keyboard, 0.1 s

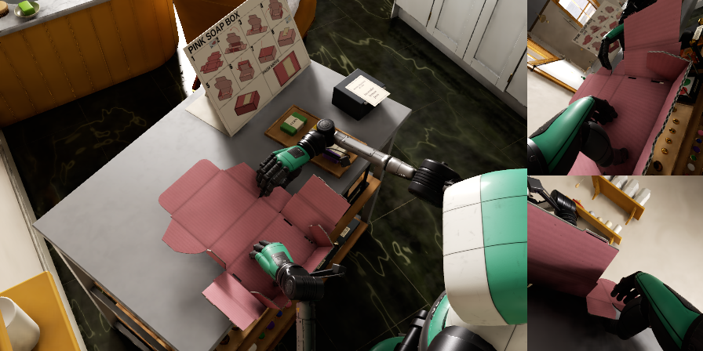R 13 1116 770, -55 69 -48, -51 -73 -46, 39, tips 15 19 124, 21 74 126, 4 74 126, -12 74 122, -28 76 109. L 10 1144 559, -23 96 14, 33 21 -92, 58, tips 13 -10 124, 20 -83 125, 4 -82 125, -12 -83 122, -27 -85 109. Base. Camera 1904, -1 81 59, 100 1 0

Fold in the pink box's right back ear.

R> a1 r4 s1 q1 l1 x1 L> f1 k2 l3 x16 thumb 0 1 0
